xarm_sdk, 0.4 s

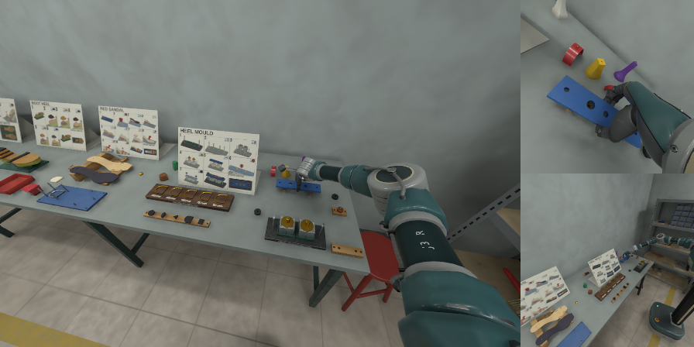R 743 -243 47, 1 -1 -100, 97 -26 2, 46, tips 15 16 124, 24 77 125, 6 77 125, -10 43 56, -22 42 51. Base. Camera 141 -10 667, 75 -5 -66, -7 -100 0
arm.set_servo_cartesian([743.3, -243.3, 47.3, 179.1, 0.1, 74.8])
arm.set_gripper_position(409)
arm.move_thumb(15.3, 15.9, 124.4)
arm.move_index(23.9, 77.0, 125.2)
arm.move_middle(6.1, 77.1, 125.0)
arm.move_ring(-10.1, 43.0, 55.8)
arm.move_little(-21.7, 41.5, 50.8)
base.move(0.0, 0.0, 0.0)

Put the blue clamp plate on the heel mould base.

arm.set_servo_cartesian([660.4, -220.9, 87.4, 179.5, -0.3, 74.9])
arm.set_gripper_position(279)
arm.move_thumb(17.4, 44.5, 117.4)
arm.move_index(22.6, 61.5, 122.2)
arm.move_middle(5.6, 62.6, 121.0)
arm.move_ring(-10.2, 43.3, 55.6)
arm.move_little(-21.3, 41.5, 50.8)
base.move(0.1, 0.0, 0.0)
